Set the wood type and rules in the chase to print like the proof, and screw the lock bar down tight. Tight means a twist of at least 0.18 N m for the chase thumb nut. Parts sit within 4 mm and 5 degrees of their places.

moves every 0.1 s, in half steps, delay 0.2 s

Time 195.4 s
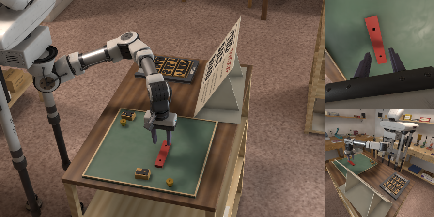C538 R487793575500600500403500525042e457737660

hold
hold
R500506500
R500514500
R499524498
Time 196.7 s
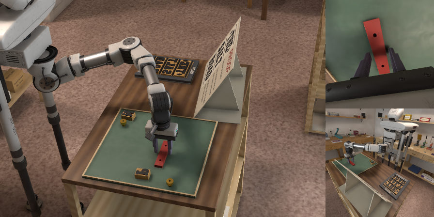C538 R487804574500600500403500525042e458742659

hold
R500500500500500500500
hold
hold
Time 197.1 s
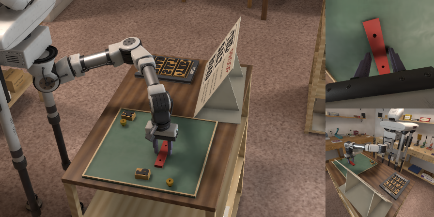C538 R487804574500600500403500526042e458742659

hold
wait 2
R500490500
R500480500
R499466503
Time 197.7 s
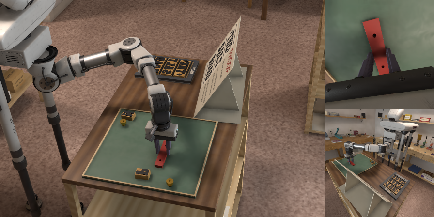C538 R487804574500600500403500526029e458742659

R497456508
R496456524
R495462547
R491476581
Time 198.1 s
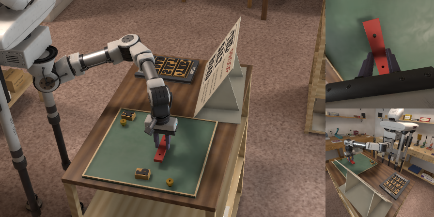C538 R487796575500600500403500526029e458739660

R486488610
R483496631
R482500643501502502500
R482500648
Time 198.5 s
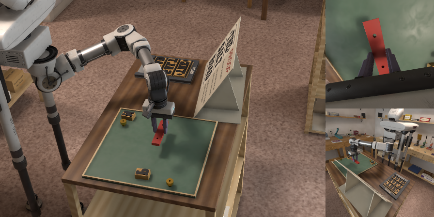C538 R484792594500600500403500526029e453736675

R482500648
R481500650
R481500650502502499500
R481500650
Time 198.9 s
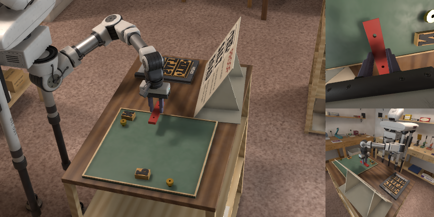C538 R480792625500600499404500527029e438737701

R480502648
R482500648
R483500649
R481500650
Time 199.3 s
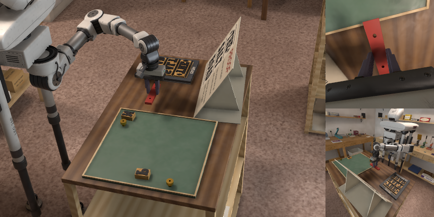C538 R476792657501600499404501528029e416740720

R480502648501502502500
R482504648
R482508648
R482512643502500499500
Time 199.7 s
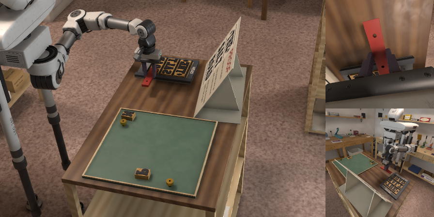C538 R472792689500600499404500529029e395744730

R484514633
R487514607
R490514579
R495510547
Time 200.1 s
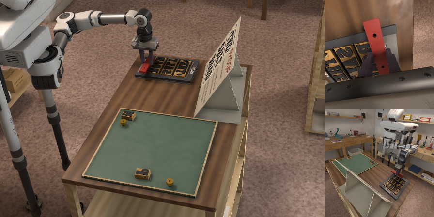C538 R468795718500600499404500529029e381748734

R498506523
hold
R501502502
hold
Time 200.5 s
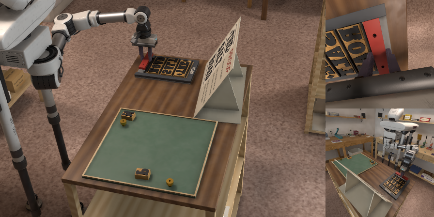C538 R467797727500600500404500529029e377749734

hold
R501500497500502500500
R501502497
R501504497
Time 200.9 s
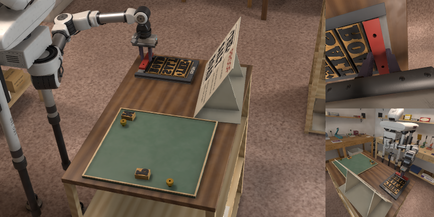C538 R467797727500600500404500529029e377749734

R500506500
R500506500
R500504500
R500502500
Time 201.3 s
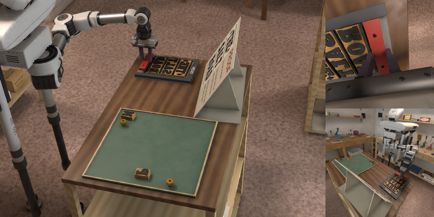C538 R467799727500600500404500530029e378750734

R500502500
R500502500
hold
hold
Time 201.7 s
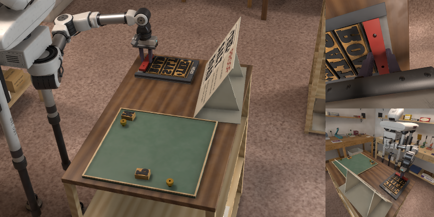C538 R467799727500600500404500530029e378750734

hold
R500500500
R500502500
R500504500
R500504500500500500510
R500502500500500500506
hold
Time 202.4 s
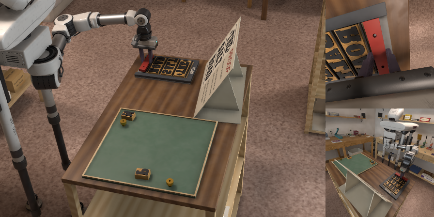C538 R467800727500600500404500530029e378751734

hold
hold
hold
hold
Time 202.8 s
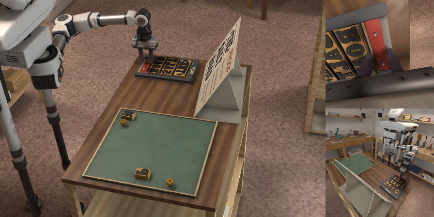C538 R467800727500600500404500530035e378751734

hold
R498492496500498500500
R497482490500494500503
R494474470500484500500
R489470443500470500500
R483472412500452500500
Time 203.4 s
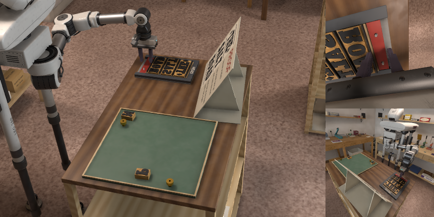C538 R466798726500600500403500526035e377750734

R478480386500436500500
R475490365498426501500
R472498355497420499500
R470502352497418499500
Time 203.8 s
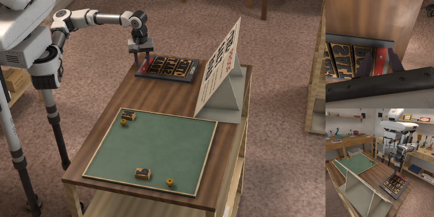C538 R463793705500600501401500487038e377744733

R471502349498418501500
R471500349498418501500
R471500349497418499500
R472502355497420499500
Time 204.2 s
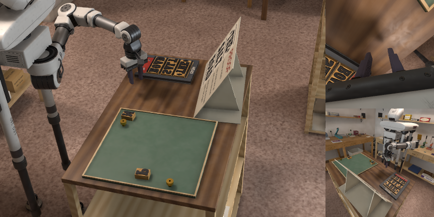C538 R457793673500600501426501433038e385736731

R472502360496422500500e593460449
R473502361496424500500e612504451
R475502365497426499500e630540446
R478504386498438501500e612528442
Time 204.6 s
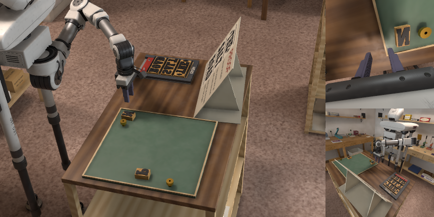C538 R451793643500600501476501403038e403724722

R483504412498452501500e580510445
R489502443497468499500e549510464
R495500471497484499500e528518484
R499500489498494501500e513516496
